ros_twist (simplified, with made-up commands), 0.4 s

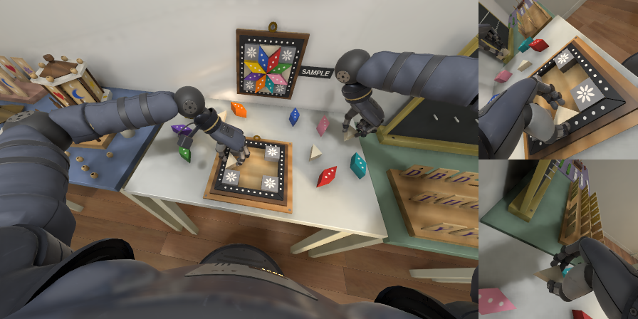R 560 -304 88, 1 0 -100, -20 -98 0, 22, tips 15 25 124, 24 62 126, 6 62 125, -10 41 57, -22 42 51. L 425 77 36, 0 2 -100, 4 100 2, 32, tips 15 -21 124, 24 -68 125, 7 -68 125, -10 -42 56, -22 -42 51. Base. Camera 121 10 490, 56 8 -83, 14 -99 0

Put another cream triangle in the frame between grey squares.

right_twist: {linear: {x: -0.085, y: 0.129, z: 0.027}, angular: {x: 0.00, y: 0.01, z: 0.70}}
right_gripper: {position: 0.008}
right_thumb: {thumb_x: 0.000, thumb_y: 0.000, thumb_z: 0.000}
right_index: {index_x: -0.001, index_y: -0.002, index_z: 0.000}
right_middle: {middle_x: 0.000, middle_y: 0.000, middle_z: 0.000}
right_ring: {ring_x: 0.000, ring_y: 0.002, ring_z: -0.002}
right_little: {little_x: 0.000, little_y: 0.000, little_z: 0.000}
left_twist: {linear: {x: 0.012, y: 0.006, z: 0.094}, angular: {x: 0.00, y: 0.00, z: 0.03}}
left_gripper: {position: 0.050}
left_thumb: {thumb_x: 0.000, thumb_y: 0.004, thumb_z: 0.000}
left_index: {index_x: 0.000, index_y: -0.012, index_z: 0.000}
left_middle: {middle_x: 0.000, middle_y: -0.012, middle_z: 0.000}
left_ring: {ring_x: 0.000, ring_y: 0.003, ring_z: 0.015}
left_little: {little_x: 0.001, little_y: 0.004, little_z: 0.012}
cmd_vel: {linear: {x: 0.000, y: 0.000}, angular: {z: 0.000}}
